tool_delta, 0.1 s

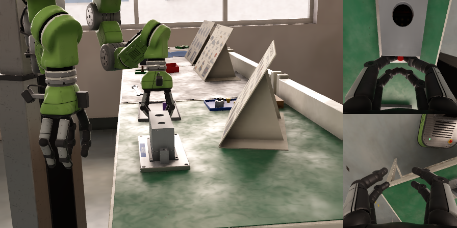R -219 303 875, 0 100 1, 26 -1 96, 52, tips 18 -34 147, 18 34 146, -18 34 147, -18 -33 146. L -49 350 1315, 0 99 -12, -100 -1 -9, 8, tips 18 13 146, 18 -11 146, -18 -6 146, -18 4 146. Base. Camera 412, -1 24 97, 100 3 0

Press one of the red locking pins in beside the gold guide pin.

R499500500500500500499i500500501m500500500r500500500 L497500509500499500492t501484493i501524488m500522487r500477486 B500500500
